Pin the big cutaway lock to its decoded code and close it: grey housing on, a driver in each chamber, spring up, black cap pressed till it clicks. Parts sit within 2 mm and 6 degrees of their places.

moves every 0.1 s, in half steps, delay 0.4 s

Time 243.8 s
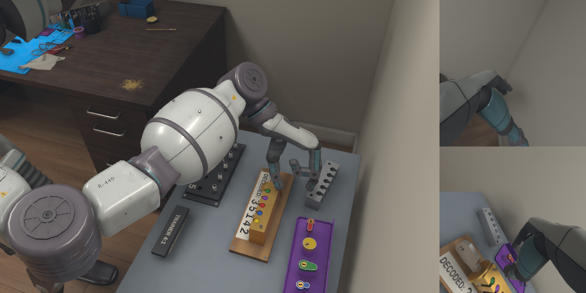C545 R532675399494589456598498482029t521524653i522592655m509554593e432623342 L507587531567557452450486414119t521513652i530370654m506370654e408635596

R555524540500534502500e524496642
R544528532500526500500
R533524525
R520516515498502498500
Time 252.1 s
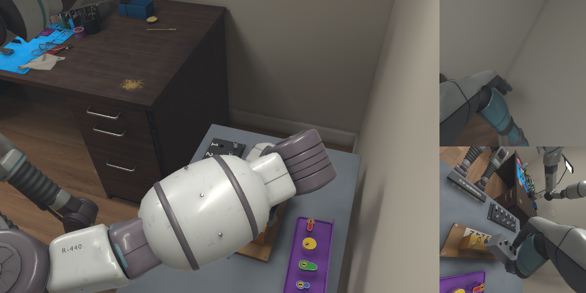C545 R520667390537589527434505575015t522534653i524582655m509556579e418625320 L507587531566557452450486414119t521513652i530370654m506370654e408635596

R487500488498464500500
R487504490498472502500
R485508490498480502500
hold
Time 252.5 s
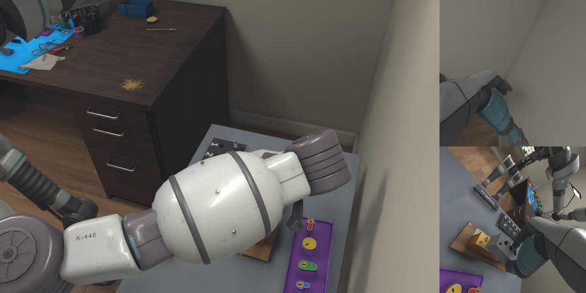C545 R517667388529589536415505553015t522534653i524582655m509556579e422624324 L507587531567557452450486414119t521513652i530370654m506370654e408635596

R496502497
hold
hold
hold
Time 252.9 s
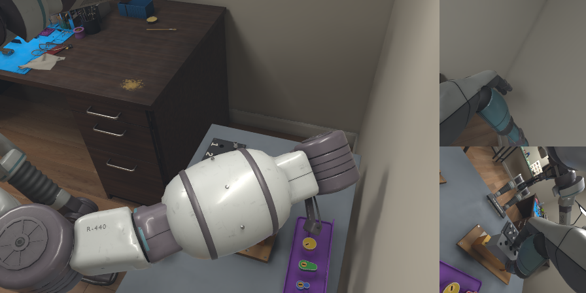C545 R514669386521589541407505536015t522534653i524582655m509556579e424623328 L507587531566557452450486414119t521513652i530370654m506370654e408635596

hold
hold
hold
hold
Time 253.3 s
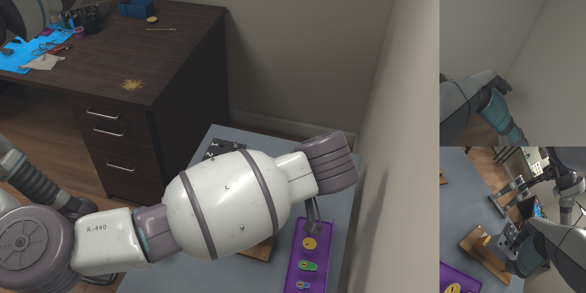C545 R514669386521589540407505536015t522534653i524582655m509556579e424623328 L507587531567557452450486414119t521513652i530370654m506370654e408635596

R496498501e499494496
R494502503502502500500e499500494
R492502503502502502500e495502493
R492504503502502502500
R494500501502502502500
R494504501502504502500
R496504501
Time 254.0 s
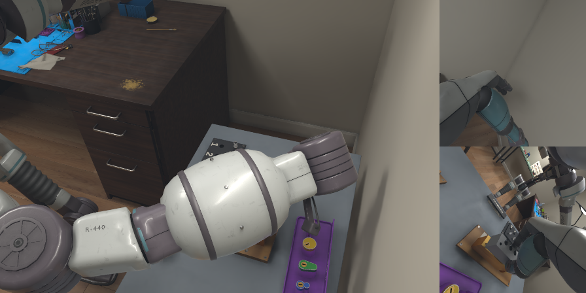C545 R513670387521589541407505537015t522534653i524582655m509556579e424623328 L507587531567557452450486414119t521513652i530370654m506370654e408635596

R498506500
R498506500t504523493
R500508500
R500508500
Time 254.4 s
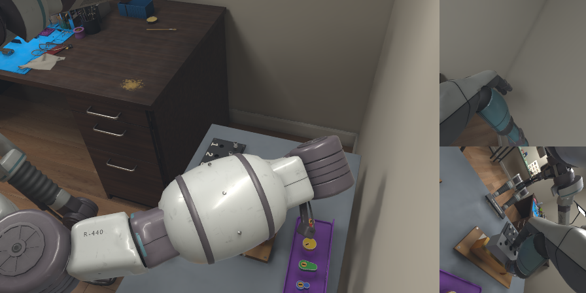C545 R512671387520589541408503539015t522534653i524582655m509556579e423624327 L507587531566557452450486414119t521513652i530370654m506370654e408635596

R500510500
R498508500
R498508500
R500506500
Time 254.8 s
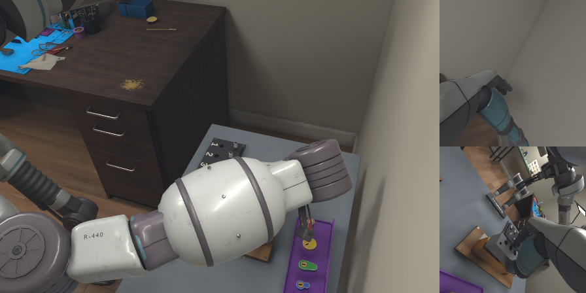C545 R512673387520589541408503539015t523534653i524582655m509556579e423625327 L507587531567557452450486414119t521513652i530370654m506370654e408635596

hold
R498500500
hold
hold
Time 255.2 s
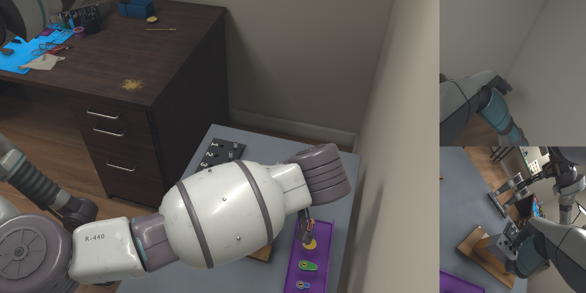C545 R512675387520589541408503539015t523534653i524582655m509556579e423627327 L507587531567557452450486414119t521513652i530370654m506370654e408635596

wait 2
R500502500t501512497i501488497
Rt501500500i500499500
Rt500499500i500501500
hold
Rt501500500i500501500
Rt500499500i500501500
Rt501495500i500504500m500500501
Rt500494500i499506500m500499506
Rt500496500i499505500m500498509
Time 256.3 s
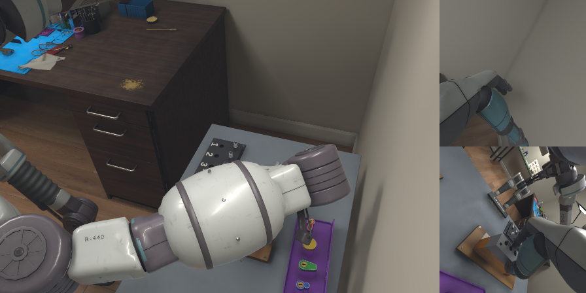C545 R511675387520589541408503539018t522531653i523584655m509556579e423627327 L507587531567557452450486414119t521513652i530370654m506370654e408635596

Rt499499500i499502500m500498509
R500498500m500500507
R500492500m500501505
R500482500m500500503
R500474500m500500502
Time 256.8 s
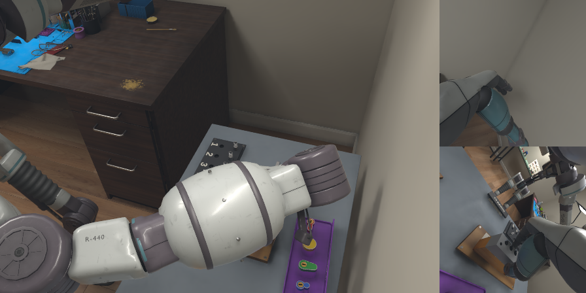C545 R512675387520589541408503539025t522526653i523589655m509555584e423627327 L507587531567557452450486414119t521513652i530370654m506370654e408635596

R500472500
R500474500e503480496
R500482500e501484496
hold
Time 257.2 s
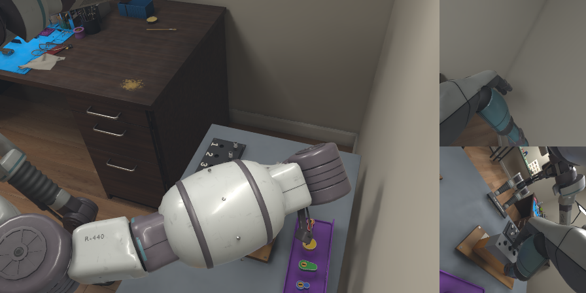C545 R512674387520589541408503539025t522526653i522590655m509554592e423627327 L507587531567557452450486414119t521513652i530370654m506370654e408635596

hold
hold
hold
hold
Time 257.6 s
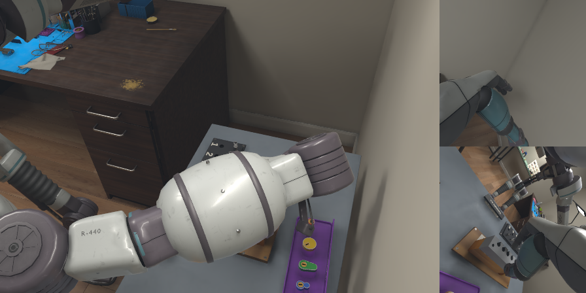C545 R512668387520589541408503539025t522526653i522590655m509554593e423623326 L507587531567557452450486414119t521513652i530370654m506370654e408635596

R485496506500514502500t499504500i500496500
R470494512500530502500t500507500i501492500
R462494513502538502500t500505500i501494500
R463494517504538503500t500505500i500494500
R471498524504538503500t500504500i500496500e456514454
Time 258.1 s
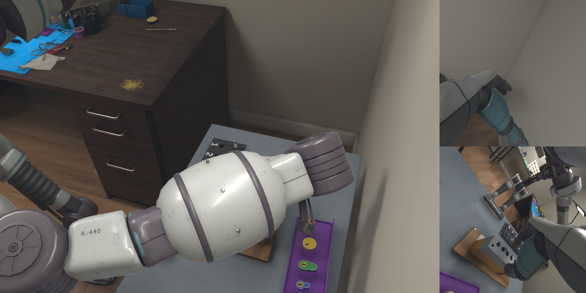C545 R511668388521589540409502542024t521527653i522589655m509554593e422624325 L507587531567557452450486414119t521513652i530370654m506370654e408635596

R476502531502538502500t500504500
R481506534502538502500t500502499i501496499
R485508534504538503500t500507498i501491498m500500497
R491506535504538501500t499500500i500499500m499500500
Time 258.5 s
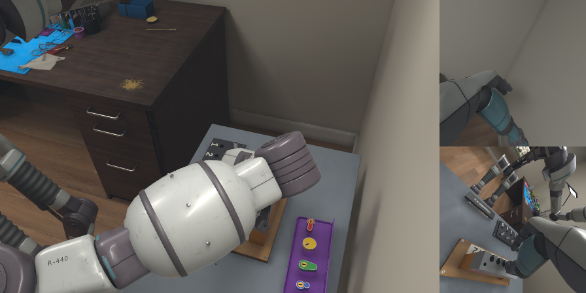C545 R504667392531589534424501565013t521534653i523581655m509554593e412628313 L507587530567557452450486414119t521514652i530370654m506370654e408635596

R491508535504538501500t500503500i500498500m500500499e477506479
R493508537504538501500t500498501i499505501m500500502e480500481
R493508537502538500500
R493510537502538500500
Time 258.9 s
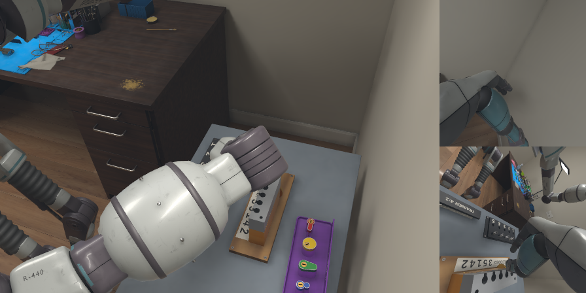C545 R502669398538589525445500584005t522539652i524574654m509554591e406630308 L507587531566557452450486414119t521513652i530370654m506370654e408635596

R493510537504538501500
R493510537504538501500
R493508537504538501500
R495510538502538500500e501488496
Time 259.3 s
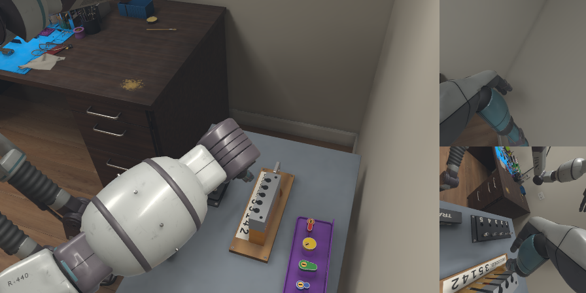C545 R501670405542589516466499594008t521538653i523579655m509554593e403630305 L507587531567557452450486414119t521513652i530370654m506370654e408635596

R495510540502538498500e506486501
R495508540502538498500
R495508540502538498500
R495508538502538498500
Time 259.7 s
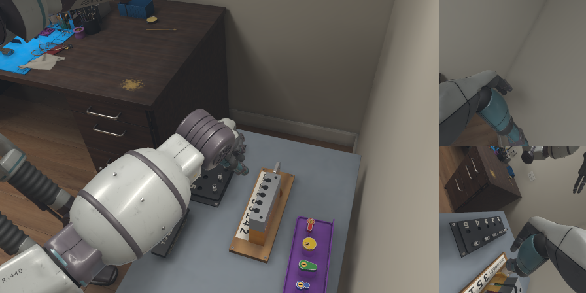C545 R500672412545589506493497600009t521537653i523579655m509554593e402629304 L507587531567557452450486414119t521513652i530370654m506370654e408635596

R495510540502538498500
R497508540502538498500
R497508540502538498500
R497510538500538498500
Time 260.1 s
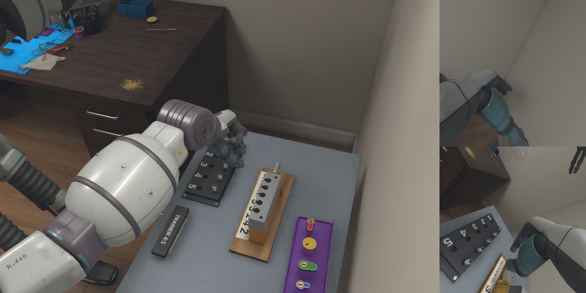C545 R499674420545589494521496598009t521537653i523579655m509554593e404628306 L507587531567557452450486414119t521514652i530370654m506370654e408635596

R497508540500538498500
R499508538500540498500
R499508538500540498500e535528557
R499510540500538498500
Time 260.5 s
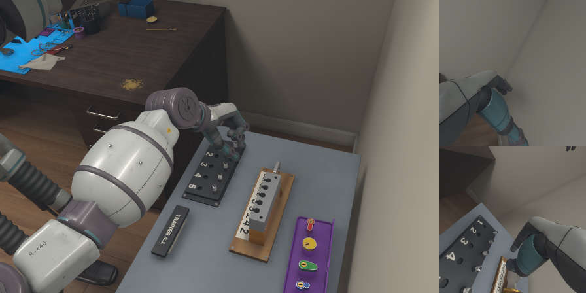C545 R498676428542589483549493587009t521537653i523579655m509554593e410636314 L507587531567557452450486414119t521513652i530370654m506370654e408635596

R499508540500538498500
R499510540500538498500
R499510538498538498500
R499512536498538498500
